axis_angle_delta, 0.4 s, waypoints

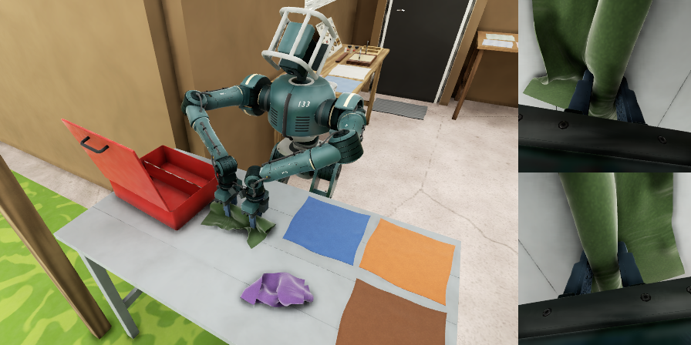R 478 -48 20, 0 0 -100, 100 1 0, 30. L 474 64 17, 0 -1 -100, -100 -2 0, 27. Base. Camera 1110 515 833, -66 -45 -60, -55 84 -2

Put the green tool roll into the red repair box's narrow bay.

right position: -0.2 0.0 0.6; rotation: -0.03 -0.94 0.34 1.2; gripper: 2.5
left position: -0.2 0.0 0.8; rotation: 0.32 -0.95 0.05 1.2; gripper: 2.4
base: 0.0 0.0 0.0
